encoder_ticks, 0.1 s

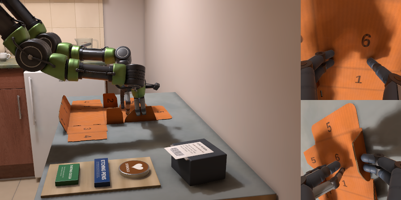R joints 1 32 50 67 -78 81, 690 -77 53, 16 42 -89, -10 -89 -44, 42, tips 0 -29 130, 12 28 130, -12 32 131. L joints -12 31 56 39 -79 99, 637 33 19, 0 1 -100, 4 -100 -1, 72, tips 0 45 145, 12 -44 146, -12 -44 147. Torso joints 658. Base. Camera 523 -1341 444, 15 95 -27, 99 -16 0
2064,2414,2621,2816,1166,2964,42,0,-29,130,12,28,130,-12,32,131,1911,2401,2687,2493,1153,3175,72,0,45,145,12,-44,146,-12,-44,147,658,0,0,2048

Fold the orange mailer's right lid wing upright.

2062,2429,2554,2897,1171,2900,39,0,-29,130,12,27,130,-12,26,129,1912,2402,2671,2498,1164,3163,73,0,48,145,12,-44,147,-12,-43,147,658,0,0,2048
